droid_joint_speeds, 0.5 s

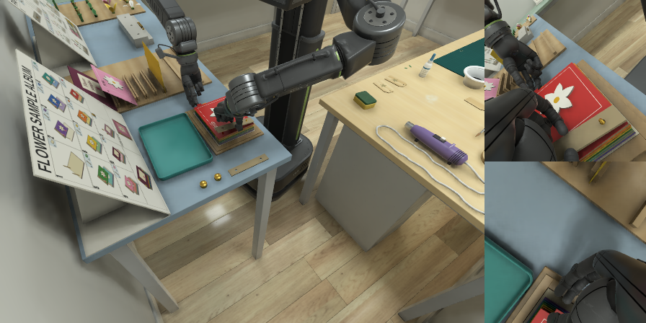R joints 83 19 -110 97 -105 51 14, 478 61 844, 28 77 -57, -19 -54 -82, 18, tips 12 24 105, 20 54 105, 5 55 106, -8 34 55, -18 33 50. L joints 70 56 -90 87 118 -65 -80, 468 231 849, -5 1 -100, 17 98 0, 10, tips 14 -22 91, 15 -52 92, 5 -38 54, -9 -35 48, -18 -34 44. Torso joints 725. Base. Camera 845 656 1368, -45 -46 -77, -72 69 1

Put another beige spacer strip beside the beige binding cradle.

[0.00, 0.00, 0.00, 0.00, 0.00, 0.00, 0.00, 0.78, 0.000, 0.000, 0.000, 0.000, 0.000, 0.000, 0.000, 0.000, 0.000, 0.000, 0.000, 0.000, 0.000, 0.000, 0.000, 0.02, 0.01, 0.02, 0.02, 0.00, -0.02, 0.03, 1.00, 0.000, 0.000, 0.000, 0.000, 0.000, 0.000, 0.000, 0.000, 0.000, 0.000, 0.000, 0.000, 0.000, 0.000, 0.000, 0.000, 0.000, 0.000, 0.000]
